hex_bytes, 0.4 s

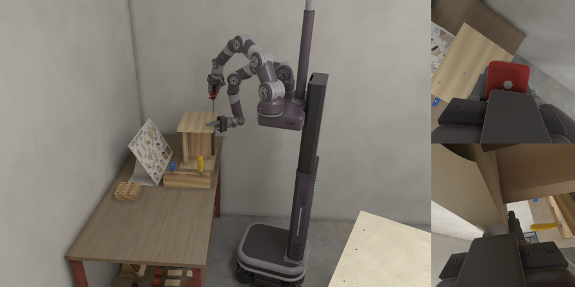R -45 861 1921, -87 0 -49, 0 100 0, 22. L -14 682 2082, -14 91 39, 95 1 32, 46. Base. Camera 1908, 0 45 89, 100 0 0

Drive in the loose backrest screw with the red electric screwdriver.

800800800800800800FF580180180A8008008009E7800800800
